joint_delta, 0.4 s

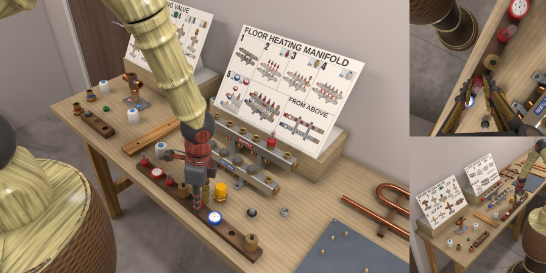R joints 51 13 40 109 0 19 30, 299 -333 45, 0 0 -100, 99 16 0, 26. Torso joints 311. Base. Camera -201 -558 760, 70 29 -65, 38 -92 0

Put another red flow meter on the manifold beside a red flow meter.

R500483492510501515499475
